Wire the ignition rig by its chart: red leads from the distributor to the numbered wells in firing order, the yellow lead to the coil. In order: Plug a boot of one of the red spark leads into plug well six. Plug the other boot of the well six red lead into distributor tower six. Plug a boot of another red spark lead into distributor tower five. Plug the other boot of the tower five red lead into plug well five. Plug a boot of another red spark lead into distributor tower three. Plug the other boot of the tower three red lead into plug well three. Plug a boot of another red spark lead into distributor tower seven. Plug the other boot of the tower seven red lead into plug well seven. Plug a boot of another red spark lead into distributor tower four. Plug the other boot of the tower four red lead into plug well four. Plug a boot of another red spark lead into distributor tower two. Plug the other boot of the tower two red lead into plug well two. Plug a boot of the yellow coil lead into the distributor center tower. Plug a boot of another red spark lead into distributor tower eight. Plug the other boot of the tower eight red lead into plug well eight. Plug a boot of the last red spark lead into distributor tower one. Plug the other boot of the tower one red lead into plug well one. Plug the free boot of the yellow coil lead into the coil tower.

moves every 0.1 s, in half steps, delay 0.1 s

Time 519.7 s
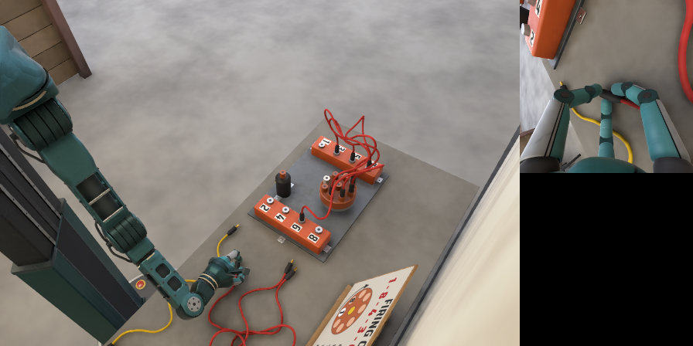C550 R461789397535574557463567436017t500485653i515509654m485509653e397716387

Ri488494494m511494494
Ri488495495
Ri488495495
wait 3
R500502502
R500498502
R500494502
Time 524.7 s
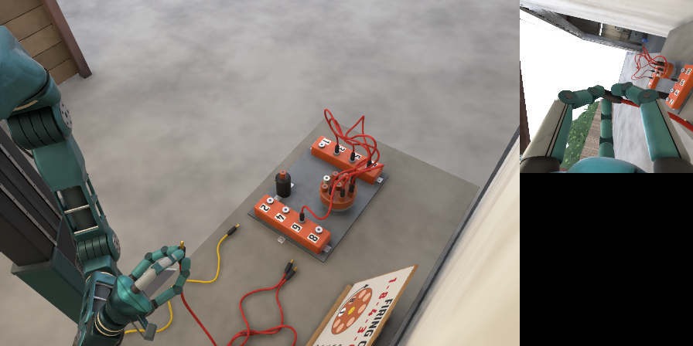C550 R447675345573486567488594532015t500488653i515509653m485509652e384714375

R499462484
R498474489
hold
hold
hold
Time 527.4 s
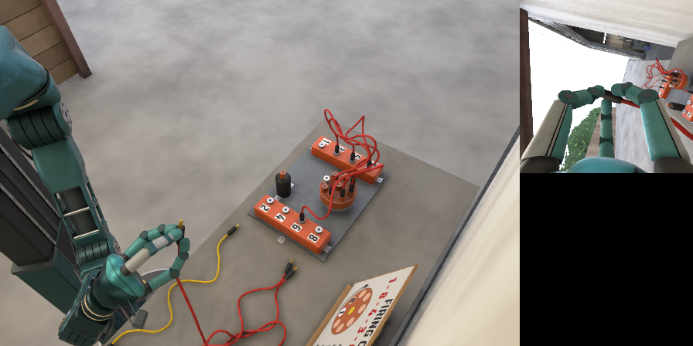C550 R453650343577483561491593536015t500488653i515509653m485509652e388710368

R527428509502510498500
R527430509502508498500
R525440509500506498500
R521450506500504500500
R515460505
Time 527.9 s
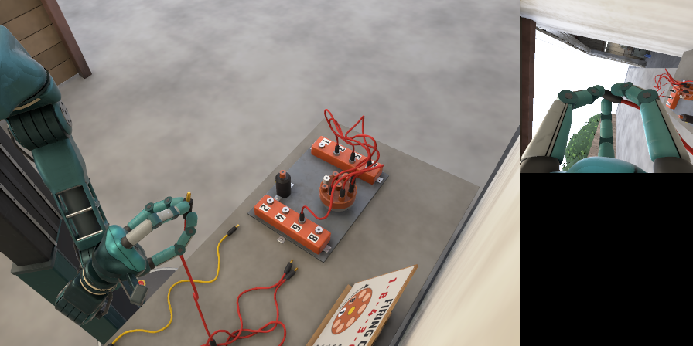C550 R460633345581482556495593537015t500488653i515509653m485509652e393706363

R509472504500502500500
R506486503
hold
hold
hold
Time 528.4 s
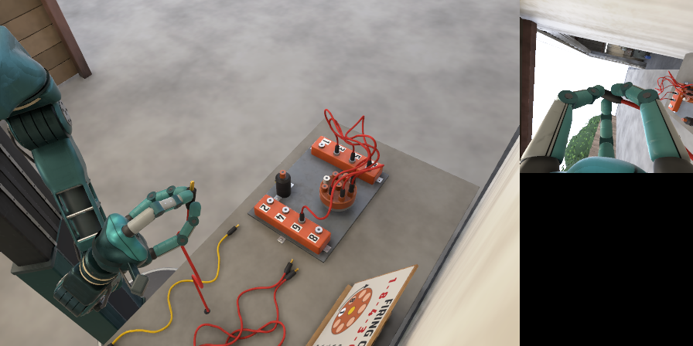C550 R462628345581482555495593537015t500488653i515509653m485509652e395703360

hold
hold
hold
hold
hold
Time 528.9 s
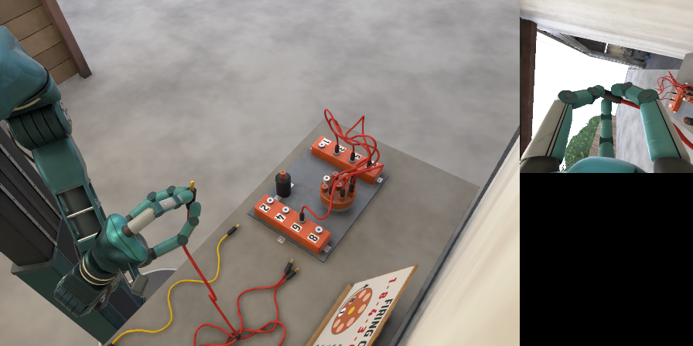C550 R462628345581482555495593537015t500488653i515509653m485509652e395703360

hold
hold
hold
hold
hold
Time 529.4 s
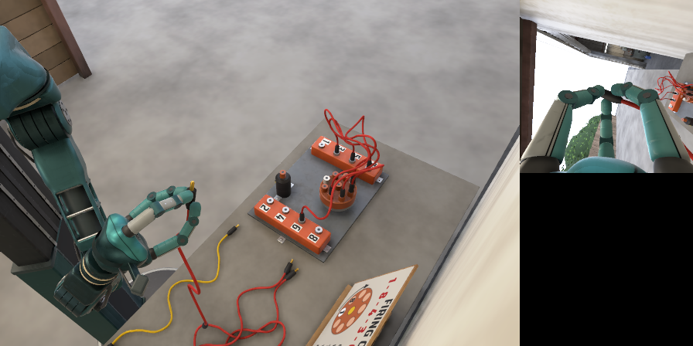C550 R462628345581482555495593537015t500488653i515509653m485509652e395703360

hold
hold
hold
hold
hold
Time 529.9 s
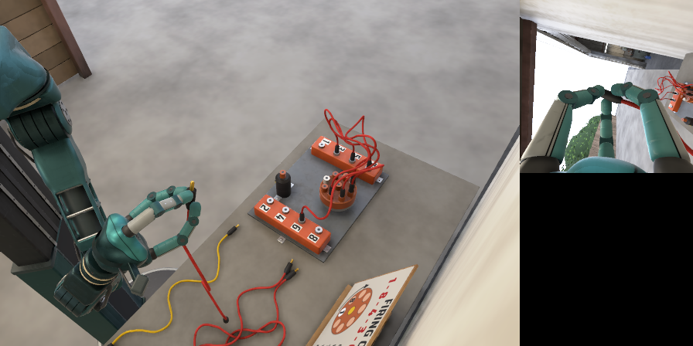C550 R462628345582482555495593537015t500488653i515509653m485509652e395703360

hold
hold
hold
hold
hold
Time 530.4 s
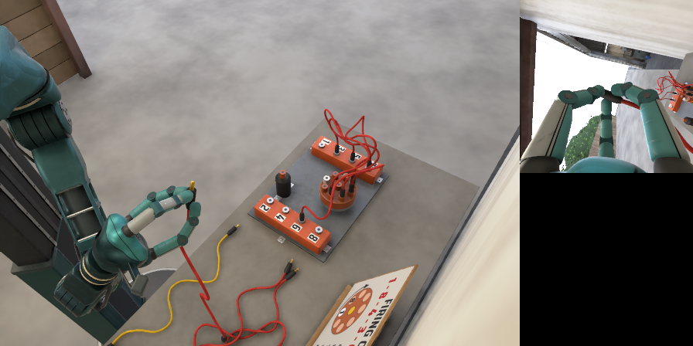C550 R462628345581482555495593537015t500488653i515509653m485509652e395703360

hold
hold
hold
hold
hold
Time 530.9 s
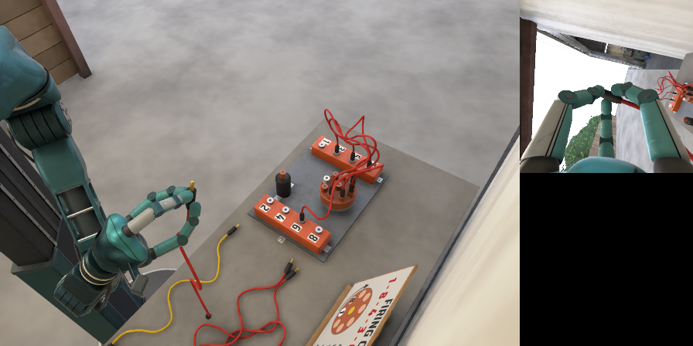C550 R462628345582482555495593537015t500488653i515509653m485509652e395703360

hold
hold
hold
hold
hold
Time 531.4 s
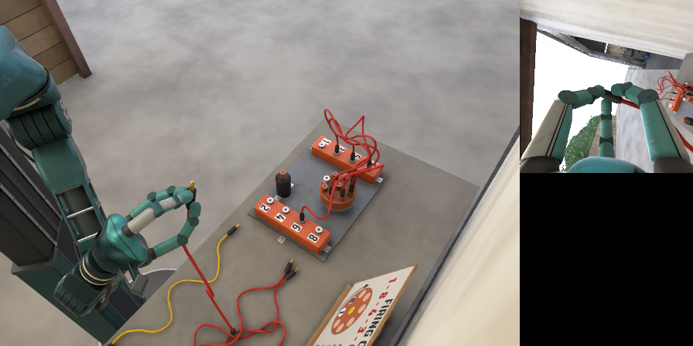C550 R462628345582482555495593537015t500488653i515509653m485509652e395703360

hold
hold
hold
hold
hold
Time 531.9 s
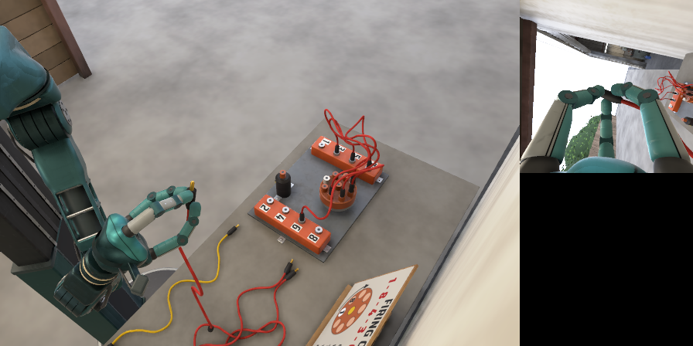C550 R462628345581482555495593537015t500488653i515509653m485509652e395703360

hold
hold
hold
hold
hold
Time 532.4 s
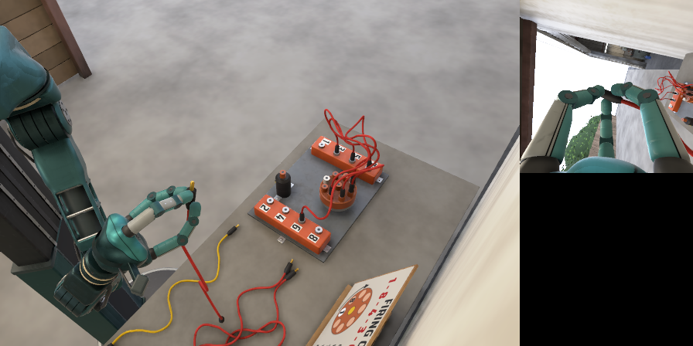C550 R462628345582482555495593537015t500488653i515509653m485509652e395703360

hold
hold
hold
hold
hold
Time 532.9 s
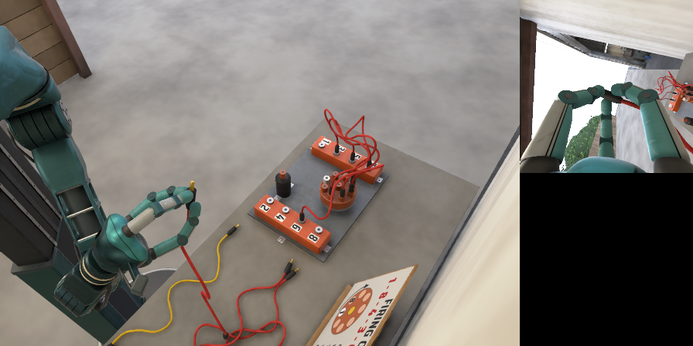C550 R462628345582482555495593537015t500488653i515509653m485509652e395703360

hold
hold
hold
hold
hold
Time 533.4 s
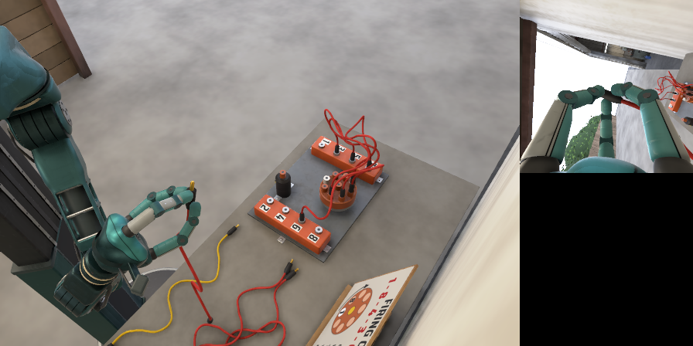C550 R462628345582482555495593537015t500488653i515509653m485509652e395703360

hold
hold
hold
hold
hold
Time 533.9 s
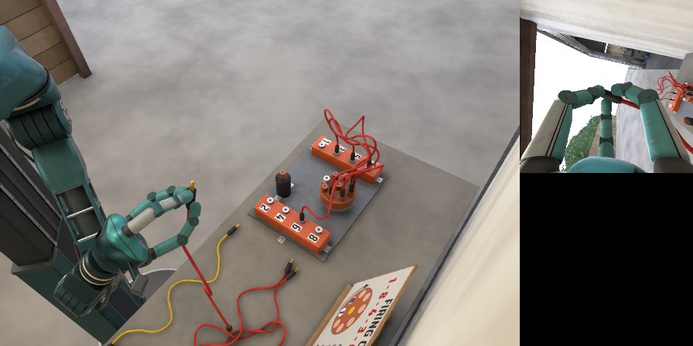C550 R462628345582482555495593537015t500488653i515509653m485509652e395703360

hold
hold
hold
hold
hold
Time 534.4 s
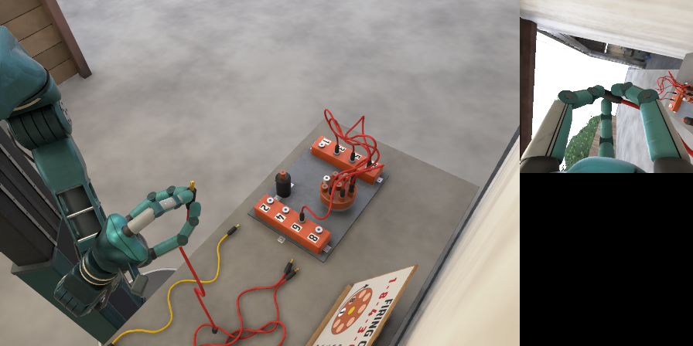C550 R462628345581482555495593537015t500488653i515509653m485509652e395703360

hold
hold
hold
hold
hold
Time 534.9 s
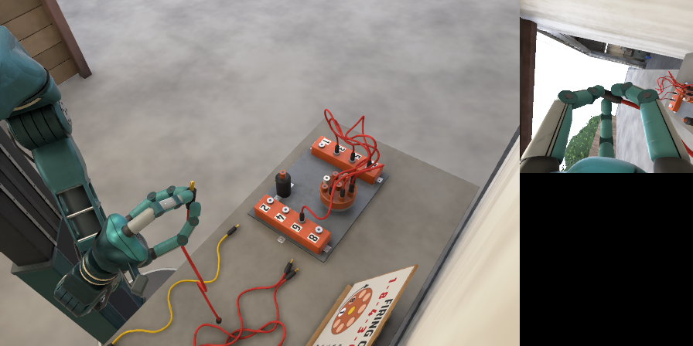C550 R462628345582482555495593537015t500488653i515509653m485509652e395703360

hold
hold
hold
hold
hold
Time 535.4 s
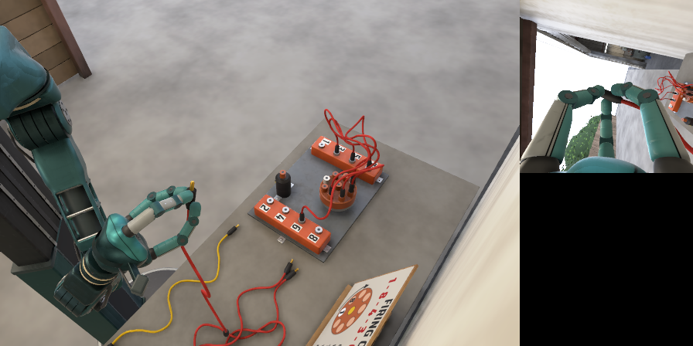C550 R462628345582482555495593537015t500488653i515509653m485509652e395703360

hold
hold
hold
hold
hold
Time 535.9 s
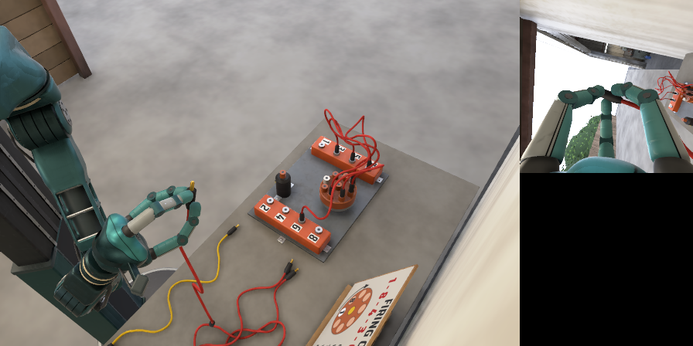C550 R462628345582482555495593537015t500488653i515509653m485509652e395703360

hold
hold
hold
hold
hold
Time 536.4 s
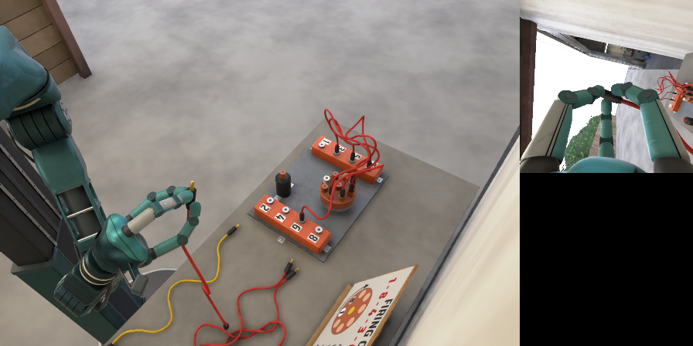C550 R462628345582482555495593537015t500488653i515509653m485509652e395703360

hold
hold
hold
hold
hold
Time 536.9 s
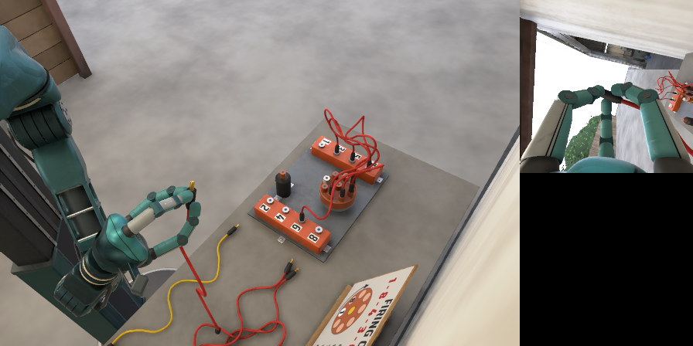C550 R462628345582482555495593537015t500488653i515509653m485509652e395703360

hold
hold
hold
hold
hold
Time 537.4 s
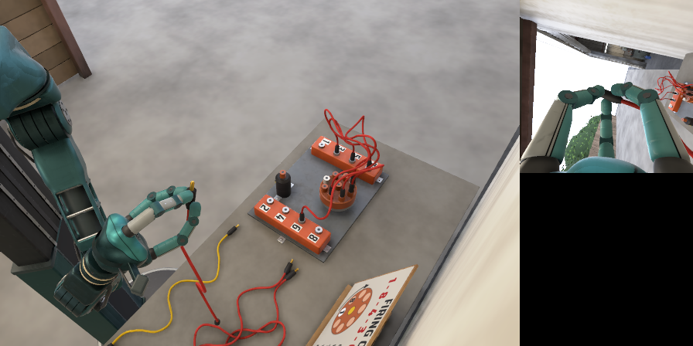C550 R462628345582482555495593537015t500488653i515509653m485509652e395703360

hold
hold
hold
hold
hold
